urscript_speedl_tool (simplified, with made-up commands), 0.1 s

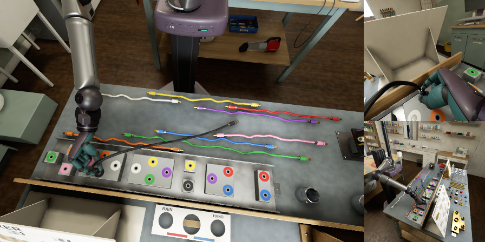R -286 575 81, 44 66 -61, -81 0 -58, 3, tips 13 34 125, 17 58 125, 7 46 62, -11 43 55, -22 42 50. Base. Camera 1506, 1 91 42, 100 -1 0

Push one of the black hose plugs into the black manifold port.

speedl(in_tool([0.027, -0.001, -0.029, 0.00, 0.00, 0.00]), a=5)
rq_move(255)
set_thumb([0.000, 0.000, 0.000])
set_index([0.000, 0.000, 0.000])
set_middle([0.000, 0.000, 0.000])
set_ring([0.000, 0.000, 0.000])
set_little([0.000, 0.000, 0.000])
set_base([0.000, 0.000, 0.00])
